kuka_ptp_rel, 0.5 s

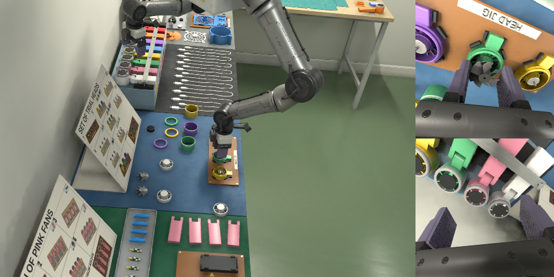R joints -40 6 0 140 0 -100 0, 150 -261 247, 0 -7 -100, -7 99 -7, 94. L joints -16 50 -59 104 11 -54 35, 96 287 51, 0 0 -100, 48 88 0, 42. Torso joints 640. Base. Camera 1015 1210 1182, -52 -57 -64, -78 62 9

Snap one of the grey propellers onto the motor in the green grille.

L: PTP_REL {A1 0.35, A2 -1.10, A3 -0.20, A4 -2.45, A5 -0.08, A6 1.35, A7 -0.48}
L: GRIP(32.1)
